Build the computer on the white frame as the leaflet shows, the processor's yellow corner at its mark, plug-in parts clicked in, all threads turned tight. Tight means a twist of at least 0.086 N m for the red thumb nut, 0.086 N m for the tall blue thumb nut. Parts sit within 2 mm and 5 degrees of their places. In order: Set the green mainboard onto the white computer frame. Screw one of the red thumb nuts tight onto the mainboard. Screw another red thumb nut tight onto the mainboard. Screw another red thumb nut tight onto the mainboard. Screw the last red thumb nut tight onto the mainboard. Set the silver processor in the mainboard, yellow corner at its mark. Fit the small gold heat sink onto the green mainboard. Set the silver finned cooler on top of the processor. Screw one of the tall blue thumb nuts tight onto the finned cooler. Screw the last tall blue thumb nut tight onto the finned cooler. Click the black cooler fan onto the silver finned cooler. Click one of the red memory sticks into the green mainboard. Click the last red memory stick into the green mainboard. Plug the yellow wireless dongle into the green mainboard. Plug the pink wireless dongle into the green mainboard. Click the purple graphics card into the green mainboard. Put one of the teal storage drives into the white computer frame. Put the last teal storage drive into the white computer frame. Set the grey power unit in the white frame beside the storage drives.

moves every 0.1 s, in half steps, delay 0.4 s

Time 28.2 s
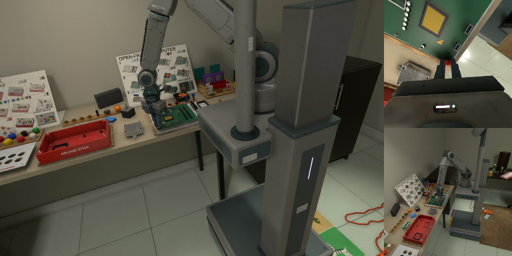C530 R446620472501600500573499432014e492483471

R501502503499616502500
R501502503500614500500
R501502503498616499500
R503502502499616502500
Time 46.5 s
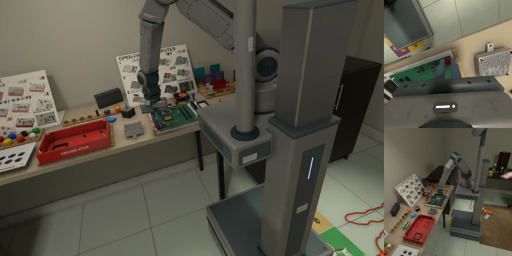C530 R446621473501600500400501505014e486485447

R502502501502608501500
R502502501501608503500
R502502501499610502500e477548437
R502502501500610500500
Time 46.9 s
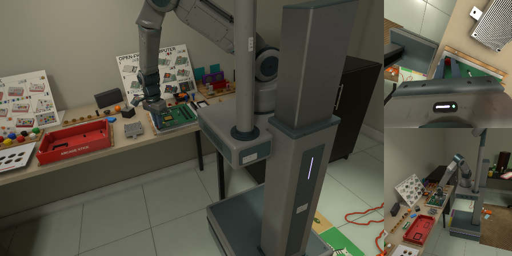C530 R446621473501600500433500574014e484488437

R502502501500610500500
R504502500500612500500
R504502500500610500500
R503502499500586500500
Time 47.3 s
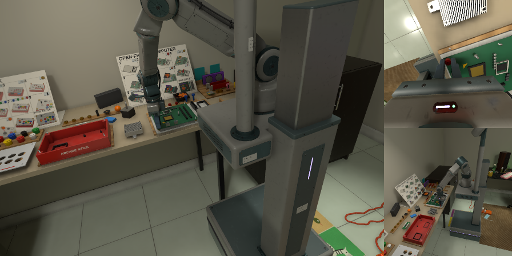C530 R446621473500600500503500600015e482492428

R502502501500546500500e485540467
hold
hold
hold
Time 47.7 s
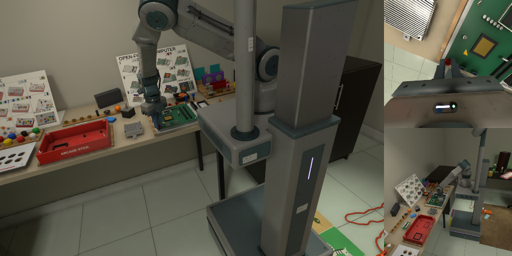C530 R446621473501600501572499570015e481497420

R502502501500500500510
hold
hold
hold
R503494502499492502500
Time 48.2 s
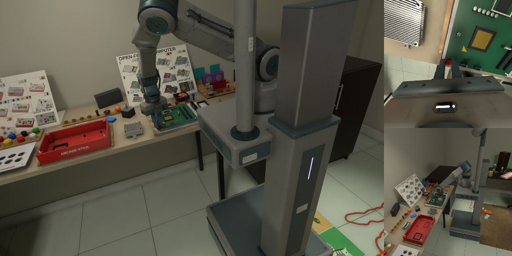C530 R446621473501600501580499561015e480500417

R503480502499474502500
R506462506500450500500
R508446514500424500500
R511448535500406500505
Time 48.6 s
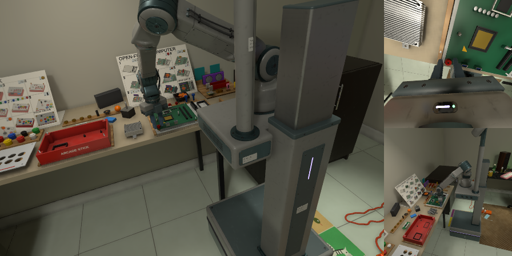C530 R446621473501600501580499561025e480500417

R520466568500398500500
R526486593500396500500e485494575
R528500608500398500500
R532506613500400500500
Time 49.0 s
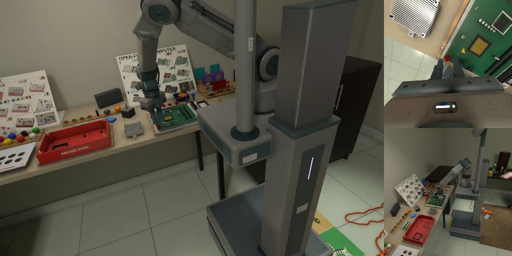C530 R446613473501600501555499583025e484492420

R533508616500400500500
R533508616500400500500
R531508615500400500500
R532508613500400500500
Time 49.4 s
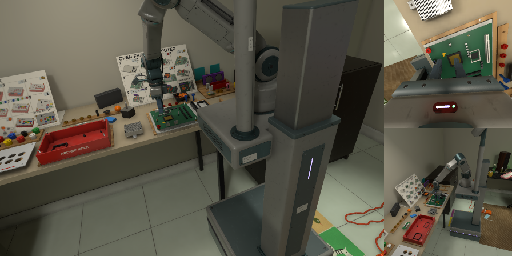C530 R451609490501600501485499599030e486486438

R532510613500400500500e501528587
R530514605500402500500e501532580
R526524588500404500500e500536573
R518532560499416502500e497534555
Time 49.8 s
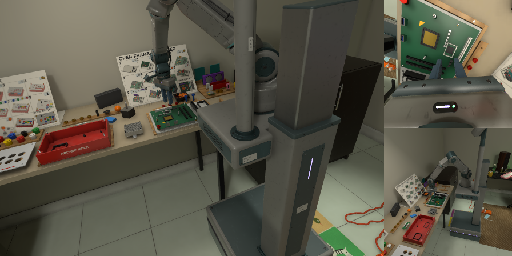C530 R457610514501600500424500565030e488485462

R510534530499438502500
R504526509502462501500
hold
hold
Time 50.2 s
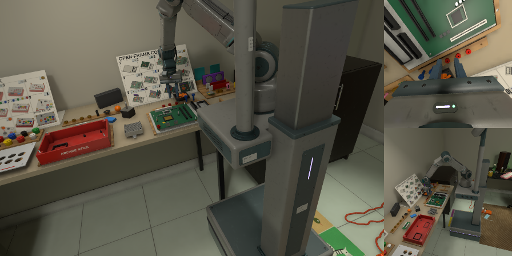C530 R462613535501600500400501500030e492488482

hold
hold
R503518499
R504534498
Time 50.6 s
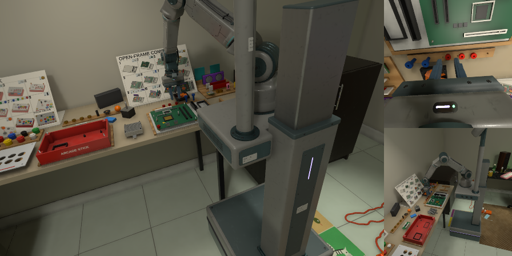C530 R463618538500600500405500469030e493491488

R504538498498500499500
R503528499
R502518501
R502508501500500500470
hold
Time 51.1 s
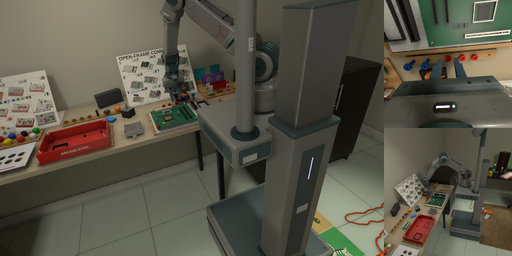C530 R463621538500600500405500469030e492493489

hold
hold
R503500502
R503484499
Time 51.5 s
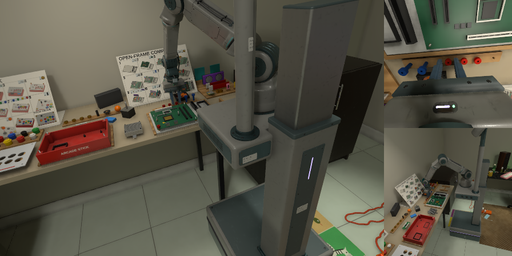C530 R464625538501600500405501469015e491496491

R503470499499494502500
R507464497499468502500
R512472496500438500500
R513482494500412500500
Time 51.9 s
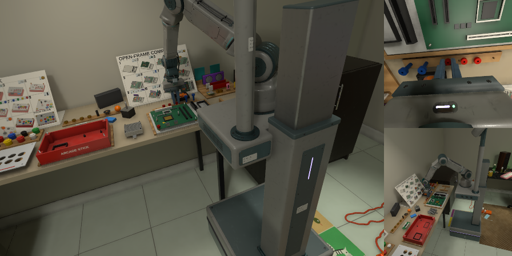C530 R463624538501600500405501469015e491495491

R515490490500398500500
R518494490500392500500
R518496490500390500500
R515498490500390500500
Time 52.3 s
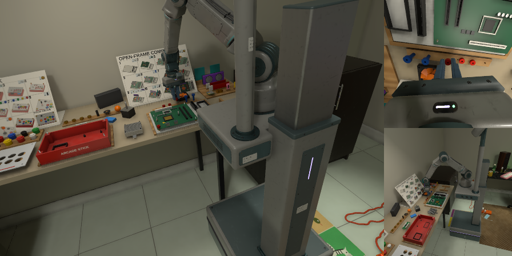C530 R464617537500600500418500442015e496490490

R515498490500390500500e508500507
R518498490500390500500e508500507
R518498490500390500500e510500511
R517498492500390500500e511502513
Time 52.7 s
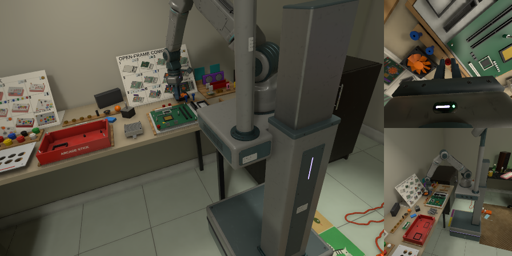C530 R467616534501600499482500402015e504486494

R518498490500390500500e512502512
R516498489500390500500e512504512
R516498489500390500500e512504514
R517498492499390502500e511506516
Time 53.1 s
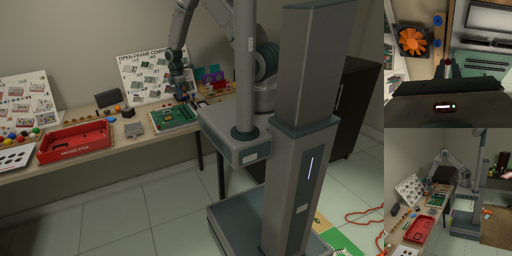C530 R470615532501600500558499418015e511484498

R516500493499390502500
R512504496500390500500
R509506496500392500500
R507508497500396500500
